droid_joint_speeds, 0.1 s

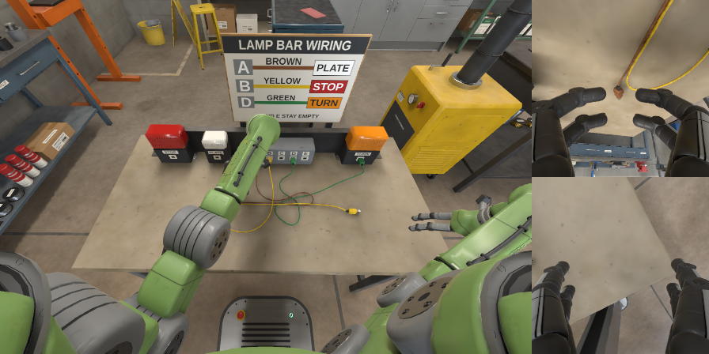R joints 57 -27 90 54 69 -151 131, 314 -509 911, 12 2 -99, -54 -84 -8, 126, tips 18 -74 147, 18 74 147, -18 74 147, -18 -74 147. L joints -23 3 86 11 45 -157 101, 491 120 905, -14 44 -89, -95 -30 0, 32, tips 18 24 130, 18 -24 130, -18 -24 131, -18 24 131. Torso joints 665. Base. Head 0 54. Camera 104 4 1502, 58 0 -81, 0 -100 0

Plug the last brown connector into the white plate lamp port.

[0.00, 0.00, 0.00, 0.00, 0.00, 0.00, 0.00, 0.00, 0.000, 0.000, 0.000, 0.000, 0.000, 0.000, 0.000, 0.000, 0.000, 0.000, 0.000, 0.000, 0.00, 0.00, 0.00, 0.00, 0.00, 0.00, 0.00, 0.75, 0.000, 0.000, 0.000, 0.000, 0.000, 0.000, 0.000, 0.000, 0.000, 0.000, 0.000, 0.000, 0.000, -0.025, 0.159, 0.00, 0.00, 0.00]
